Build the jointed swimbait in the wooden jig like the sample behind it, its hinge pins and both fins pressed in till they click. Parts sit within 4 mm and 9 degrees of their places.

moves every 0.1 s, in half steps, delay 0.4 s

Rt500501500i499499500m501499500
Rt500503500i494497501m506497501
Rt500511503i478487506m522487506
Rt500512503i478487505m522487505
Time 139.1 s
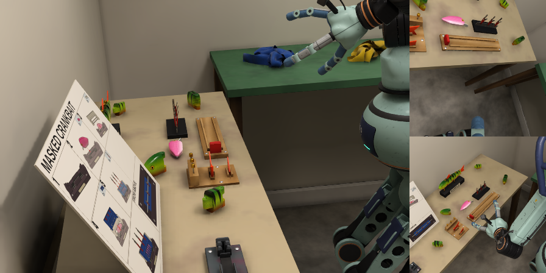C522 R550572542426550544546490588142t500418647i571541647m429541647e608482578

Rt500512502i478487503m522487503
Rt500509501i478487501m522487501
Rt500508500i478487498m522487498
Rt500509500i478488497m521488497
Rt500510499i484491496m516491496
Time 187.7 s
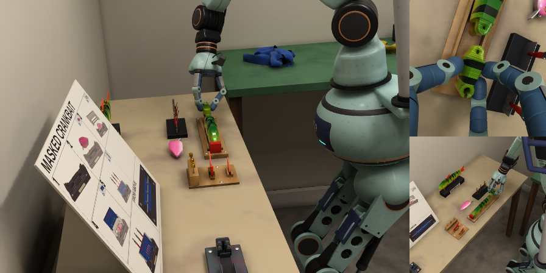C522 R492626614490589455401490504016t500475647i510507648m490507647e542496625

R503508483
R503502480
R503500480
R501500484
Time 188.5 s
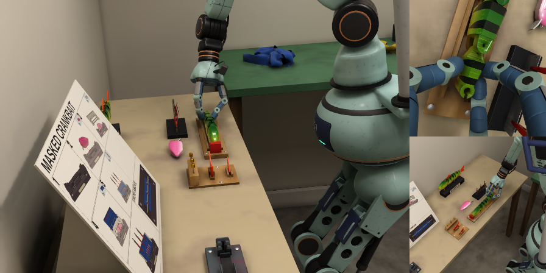C522 R493631608487587452401488505016t500475647i510507648m490507647e539499624

Rt500497499
Rt500497499
Rt500496499i502502500m498502500
Rt500494501i503501500m497501500
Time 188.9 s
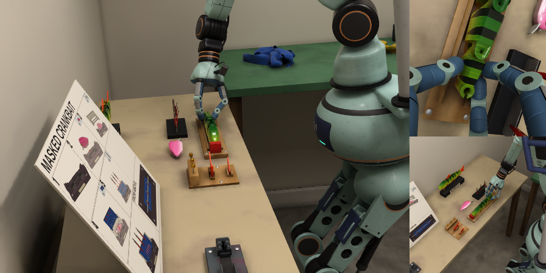C522 R493631607487587452401488505017t500474647i510507648m490507647e539499624

Ri503501500
Ri503501500m497501500
Ri503501500m497501500
Ri503501500
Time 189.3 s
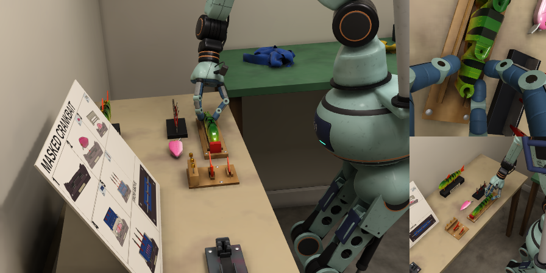C522 R493631607487587452401488505027t500468646i514509648m486509647e539499624

Ri503501500m497501500
Ri502502500
Ri501501499m499501499
R500496500
R497478500i500500499
R496458499
R497440489501496496500
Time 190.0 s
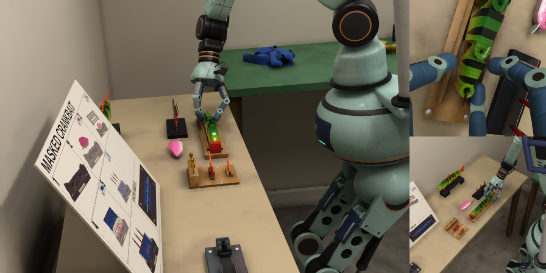C522 R493631607487587452401488505034t500467647i519511648m482510647e539499624

R497434472500494492500
R495450439501490487500
R491472410504486482500
R489488394510482479500
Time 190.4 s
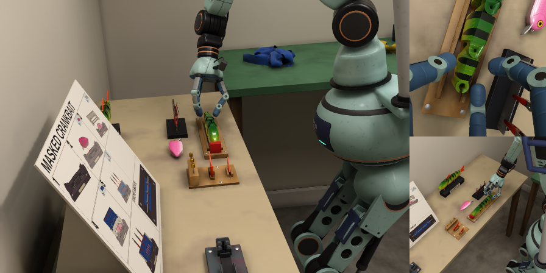C522 R492623606489587452401489504034t500466647i518511647m482510646e544494622

R489492391515482479500
R490492390522486483500
R492494391528488488500
R492494388530492495500
